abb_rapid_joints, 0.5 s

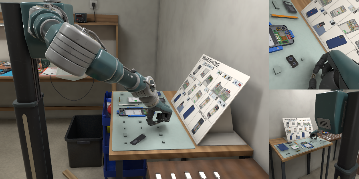R joints 77 66 -112 111 51 -26 34, 476 -191 868, -3 5 -100, 84 54 0, 5, tips 18 32 107, 18 60 108, 7 44 65, -10 41 58, -22 41 52. Torso joints 765. Base. Camera 308 -979 1306, 9 94 -33, 100 -8 2
MoveAbsJ [77.4,66.0,-112.2,110.9,51.4,-26.0,34.2], vmax, fine, tool0;
g_MoveTo 5.2;
Set_thumb [17.9,32.1,106.5];
Set_index [18.5,60.4,108.2];
Set_middle [6.5,44.3,64.6];
Set_ring [-9.9,41.4,57.6];
Set_little [-21.8,41.3,52.3];
Set_torso [765.4];
Set_base [0.0,0.0,0.0];

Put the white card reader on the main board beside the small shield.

MoveAbsJ [56.2,49.7,-91.4,120.7,19.3,-66.9,83.6], vmax, fine, tool0;
g_MoveTo 0.0;
Set_thumb [17.6,34.7,105.0];
Set_index [19.1,56.6,106.5];
Set_middle [6.5,44.3,64.5];
Set_ring [-10.4,40.9,58.0];
Set_little [-21.3,40.8,52.7];
